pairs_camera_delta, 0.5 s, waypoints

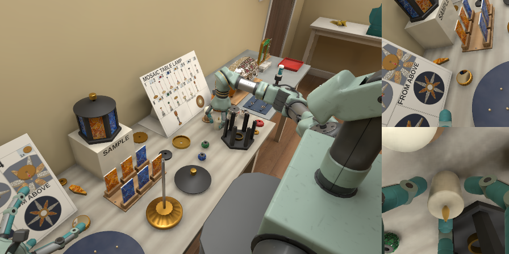R 133 -24 1246, -5 79 61, 97 19 -17, 47, tips 0 -31 146, 27 16 146, -27 16 146. L -326 213 571, 12 -33 94, 99 14 -8, 142, tips 0 82 147, 71 -41 147, -71 -41 147. Base. Camera 767, 4 -80 -60

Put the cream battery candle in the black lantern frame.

R: position x=+0 y=+1 z=+1 rotation rx=-0.3 ry=-0.1 rz=-0.3 grip=-27 thumb thumb_x=+0 thumb_y=+9 thumb_z=+0 index index_x=-8 index_y=-5 index_z=+0 middle middle_x=+8 middle_y=-5 middle_z=+0 | L: position x=+0 y=+0 z=-1 | base forward=+0 left=+0 turn_left=+0.0
